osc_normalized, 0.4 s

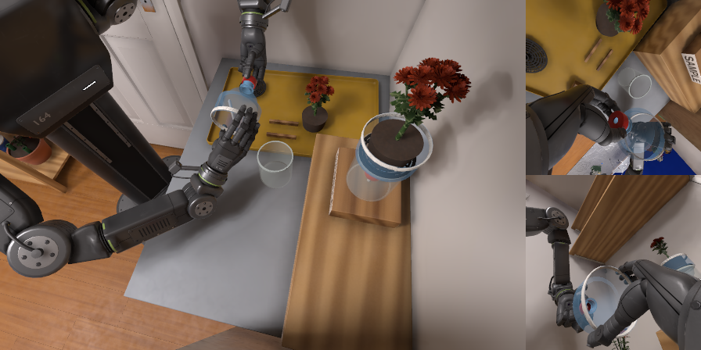R 419 207 220, -40 91 10, 57 16 80, 81, tips 13 -19 99, 18 95 100, 3 92 103, -10 91 102, -24 89 85. L 379 304 230, 40 -91 -11, -6 -14 99, 25, tips 13 -20 104, 20 -57 105, 5 -57 105, -9 -36 47, -18 -35 43. Base. Camera 728 -19 680, -33 31 -89, 76 64 -6

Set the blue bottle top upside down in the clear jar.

[0.007, 0.001, 0.007, -0.213, 0.502, 0.058, -0.99, -0.005, 0.002, 0.001, -0.005, -0.035, 0.015, 0.000, -0.045, 0.017, 0.000, -0.025, 0.000, 0.006, -0.022, 0.017, 0.001, -0.005, 0.001, 0.150, -0.364, -0.046, 0.75, -0.002, -0.010, -0.005, 0.000, 0.007, -0.004, 0.000, 0.000, 0.000, 0.000, 0.000, 0.000, 0.000, 0.000, 0.000, 0.000, 0.000, 0.000]
